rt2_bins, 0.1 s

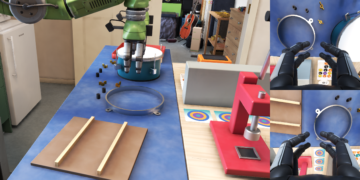R 575 -107 176, 0 0 -100, 0 100 0, 28, tips 18 -22 147, 18 22 147, -18 22 146, -18 -22 146. L 575 107 174, -1 0 -100, 0 100 0, 28, tips 18 22 147, 18 -22 147, -18 -22 146, -18 21 146. Base. Camera 642 -942 459, -6 91 -40, 100 9 4

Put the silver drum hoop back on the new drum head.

0 128 127 126 128 128 128 204 128 129 128 128 126 128 128 126 128 128 130 128 128 127 126 128 128 128 204 128 127 128 128 129 128 128 128 128 128 128 128 128 128 128
